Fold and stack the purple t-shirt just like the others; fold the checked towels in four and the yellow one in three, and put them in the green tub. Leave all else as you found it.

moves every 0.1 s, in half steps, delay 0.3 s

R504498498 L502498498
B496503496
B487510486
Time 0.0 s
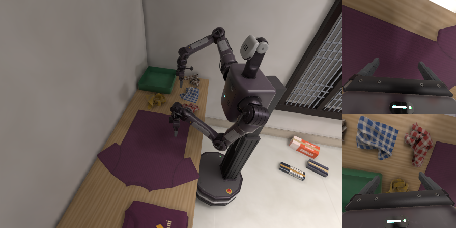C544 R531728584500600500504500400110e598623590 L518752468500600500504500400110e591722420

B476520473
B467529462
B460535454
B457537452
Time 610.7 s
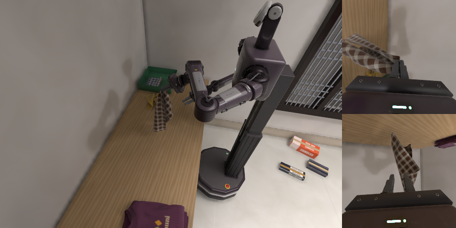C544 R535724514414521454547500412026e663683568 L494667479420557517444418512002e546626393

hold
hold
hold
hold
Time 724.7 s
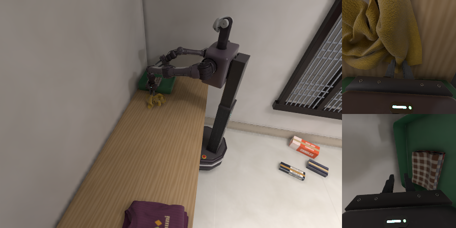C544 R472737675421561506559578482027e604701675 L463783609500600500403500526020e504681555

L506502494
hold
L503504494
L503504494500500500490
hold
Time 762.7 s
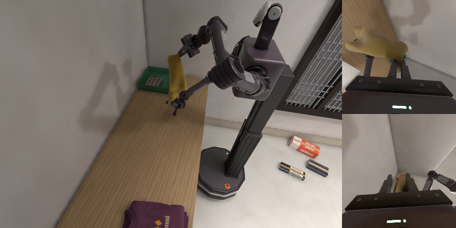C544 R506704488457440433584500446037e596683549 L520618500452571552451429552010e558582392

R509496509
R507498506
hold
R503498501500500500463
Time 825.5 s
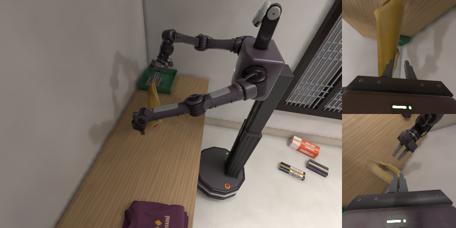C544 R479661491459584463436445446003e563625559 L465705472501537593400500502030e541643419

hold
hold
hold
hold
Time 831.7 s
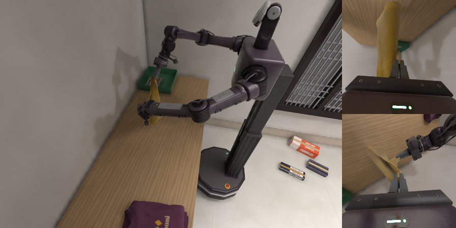C544 R483660503461587471466457416003e566617568 L469705486495551586400494498003e545640402

R514496531516478506500e510470513 L517480503491496504500
R512494532516478506500e513470514 L517480503489496505500
R514494531516478506500e512470512 L517478503489496505500
R514494531516476506500e515468513 L518478501491496504500
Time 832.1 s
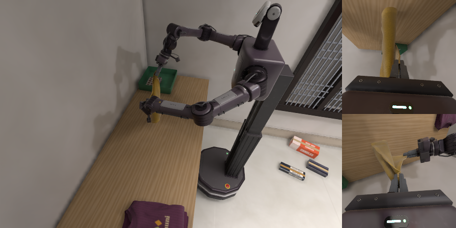C544 R485660509461589475483467407003e569610573 L472701486490558581401491495003e547638396

R514494531517476508500e513466509 L519476503491494504500
R512494532517478508500e517470512 L520476504489494505500
R514494531516478506500e513478509 L521476508489496505500
R515492533516478506500 L522474510489496505500
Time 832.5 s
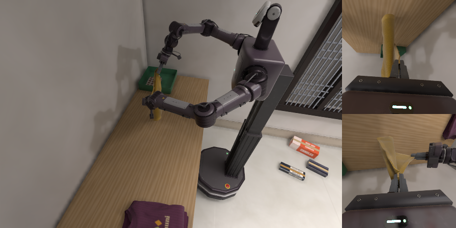C544 R487659516461590479502478402003e572602577 L475697486486563576401487492003e549635392

R515494533516478506500 L522472510489496505500
R513492534516478506500 L522472510488496503500
R513492534518478505500 L524472513490496502500
R515492533518478505500 L524470515491496504500
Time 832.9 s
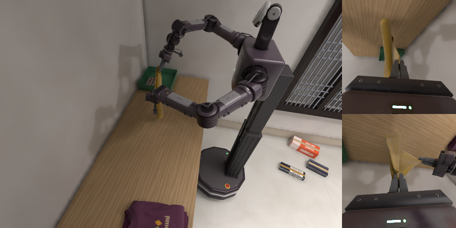C544 R489658523460590484519491402003e576598581 L479692488481569570402482490003e549631389

R514490531516478506500 L524470513489496505500
R512490532516478506500 L524468513489496505500
R513490534517478508500 L523468516489496505500
R514490535517478508500 L523470516489496505500
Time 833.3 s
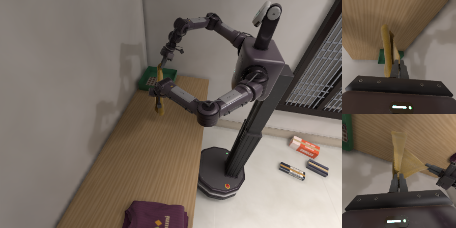C544 R492656530458590488536504407003e580596585 L483685490476574564403479489003e549628389

R514488535518478505500 L523468516489496505500
R514488535517478503500e515486509 L523468516487494506500
R514488535518478505500e518486511 L522466519487494506500
R513486538518478505500 L522466521487494506500
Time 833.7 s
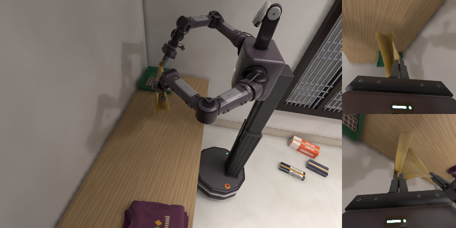C544 R494654537455589492551518416003e584595589 L488679493472578556404475487003e547625391

R515486537518480505500 L523464522487496506500
R515484537518480505500 L522462525486496504500
R513484538517478503500 L523462527486494504500
R513484538517478503500 L523462527487494506500
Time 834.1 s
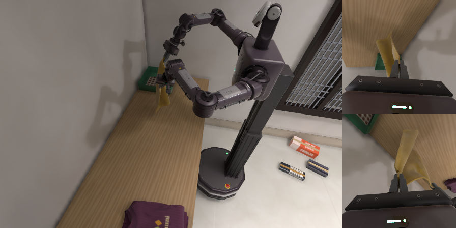C544 R496652546453588496563530429003e589592592 L492672498466581547406469486003e544619397

R513482538516478506500 L523462527487494506500e487450554
R513482538516478506500 L523460527487494506500e492436556
R513480538518478505500 L523460527487494506500e497438556
R513482538520478504500 L523462527487496506500e501440561
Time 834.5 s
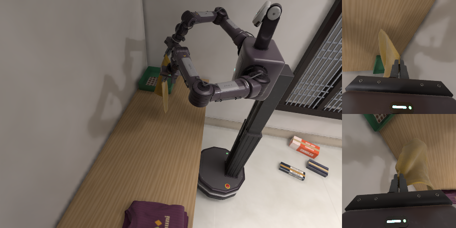C544 R498649554451587500572541445003e595592596 L497664504462584538408465486003e540611408

R510482537519480503500 L521462528487496506500e506438563
R509482535521482502500 L520462526487494506500e514438564
R507482536522484501500 L520462526486494504500e520438568
R506482539523484498500 L519462527485494505500e525442570
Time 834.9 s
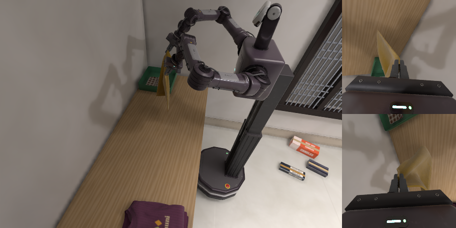C544 R501645563447585503579550464003e601591600 L501655510457586527410459486003e541596420

R505480540525484497500e505476491 L519460527485494507500e529444570
R504480538525486497500e507468486 L519462527485494507500e536448569
R501478537523486498500e506476489 L518460529487494506500e541454571
R501480537523486498500 L517460528487494506500e547460571
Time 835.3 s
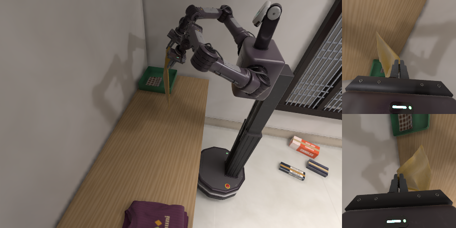C544 R502641572447584510582554483003e604588600 L505647517453587516412454487003e546583435

R500482533522486499500 L518466525487496506500e548464564
R500484529520488500500 L514470522490496507500e545472556
R500486520513492501500 L508478514e534482542
R501490508508496499500 L507486506496498502500e520492526
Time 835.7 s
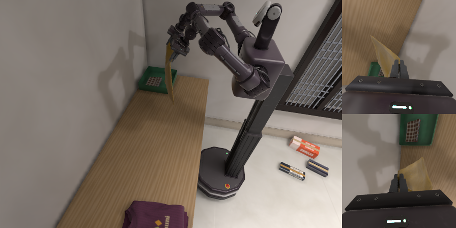C544 R501637581447582519584554502003e606584599 L508639524449586504415449488003e557573450

R502494499 Le509498516
hold
hold
hold
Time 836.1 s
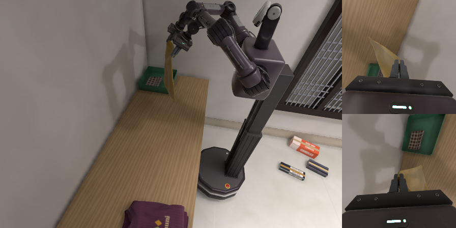C544 R501635586446581523584553511003e606583598 L510635528447585500416447489003e562569456

hold
L504498498
hold
hold
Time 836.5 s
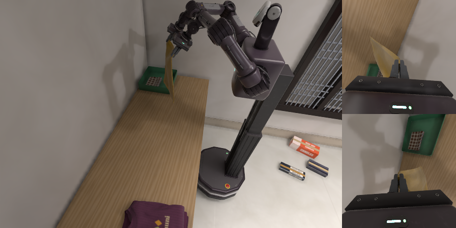C544 R501635586446581524584553511003e606583598 L510635527447585500416447488003e562569456

hold
hold
hold
hold
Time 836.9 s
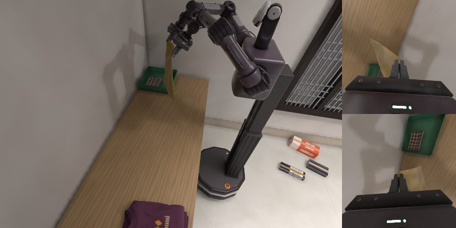C544 R501635586446581524584553511003e606583598 L510635528447585499416447489003e562569456

hold
hold
hold
hold
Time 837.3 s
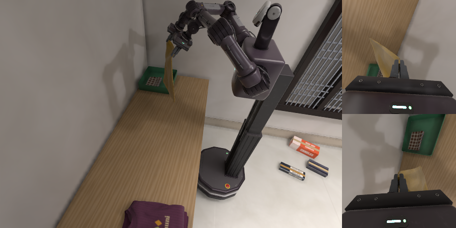C544 R501635586446581524584553511003e606583598 L510635527447585499416447488003e562569456

hold
hold
hold
hold
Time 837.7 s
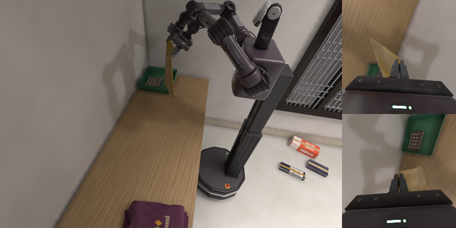C544 R501635586446581524584553511003e606583598 L510635527447585499416447488003e562569456

hold
hold
hold
hold
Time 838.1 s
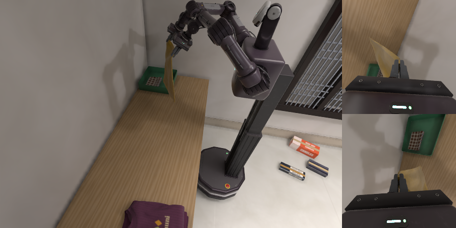C544 R501635586446581524584553511003e606583598 L510635527447585499416447488003e562569456

hold
B504497496
B511491490
B519485483
B525479476
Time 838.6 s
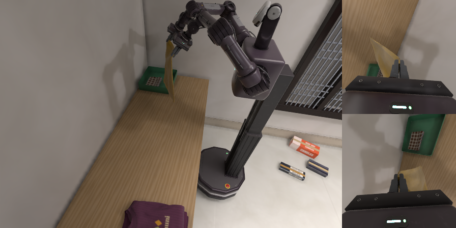C544 R501635586446581524584553511003e606583599 L510635528447585500416447489003e562569457

B531473471
B536469466
B539466463
B540465461
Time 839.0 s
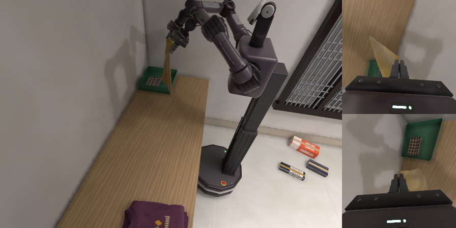C544 R500635606448581528585553505003e605583612 L505635547447585504415447494003e552570473

B541464460
B540465461
B538466463
B535469466
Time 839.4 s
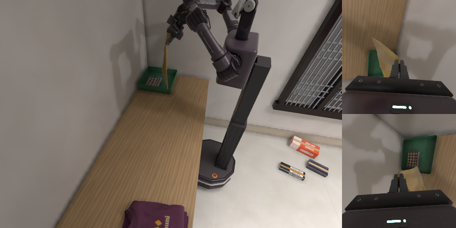C544 R503635643452581533585553495003e609583635 L500635584447585510415447505003e538569503

B531474470
B526479476
B519484482
B512490489
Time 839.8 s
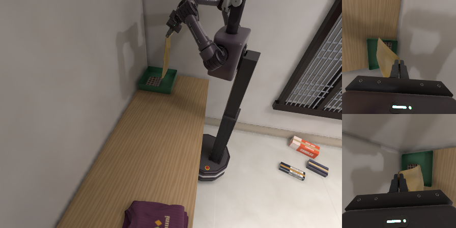C544 R508635674456581538584553486003e613583654 L500635616449585515416447514003e529569531

hold
hold
hold
hold
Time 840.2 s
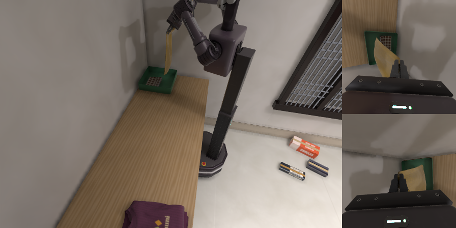C544 R511635685457581540583553483003e615583661 L500635627449585517417447517003e525569540

hold
hold
hold
hold
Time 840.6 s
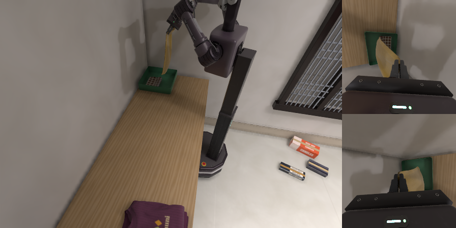C544 R511635683457581540583553483003e614583661 L500634625449584517417447517003e526569541

hold
hold
R502496493 L502498493
hold
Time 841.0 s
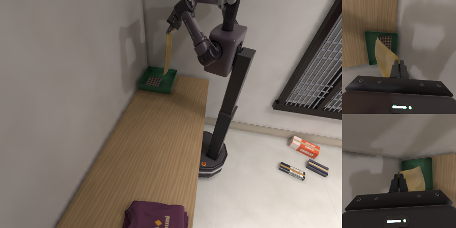C544 R511635684457581540583553483003e614583661 L500635626449584517417447517003e526569541

hold
hold
hold
hold
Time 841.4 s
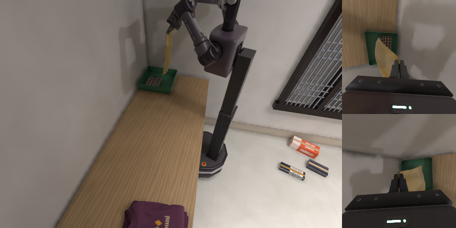C544 R511635684457581540583553483003e614583661 L500635626449584517417447517003e526569541

hold
hold
hold
hold
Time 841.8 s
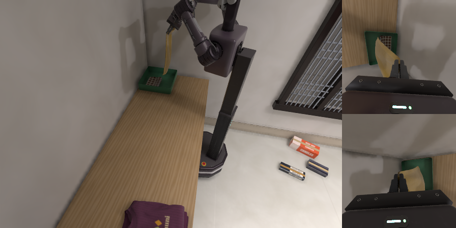C544 R511635684457581540583553483003e614583661 L500635626449584517417447517003e526569541

R501500499
hold
hold
hold
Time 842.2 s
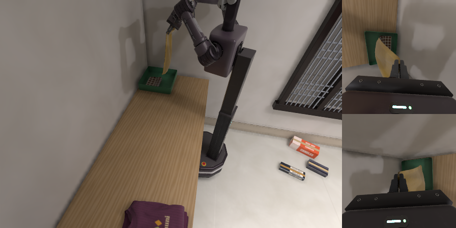C544 R511635684457581540583553483003e614583661 L500635626449584517417447517003e526569541

hold
hold
hold
hold
